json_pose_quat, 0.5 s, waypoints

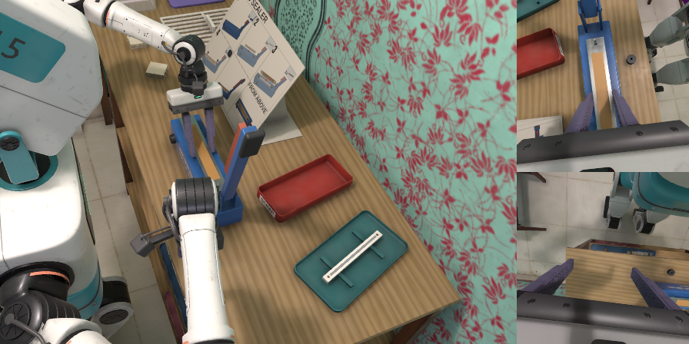R 298 -195 206, 0 0 -100, 0 100 0, 128. L 439 223 87, 1 -38 -93, -100 -4 0, 41. Base. Camera 183 -594 1028, 30 57 -76, 93 -36 10
{"right": {"position": [0.298, -0.195, 0.206], "rotation": [0.000, 0.000, 1.000, 0.001], "gripper": 0.128}, "left": {"position": [0.439, 0.223, 0.087], "rotation": [0.133, 0.706, -0.681, 0.138], "gripper": 0.041}, "base": [0.000, 0.000, 0.000]}

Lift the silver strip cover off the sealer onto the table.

{"left": {"position": [0.439, 0.229, 0.115], "rotation": [0.135, 0.702, -0.686, 0.137], "gripper": 0.031}}
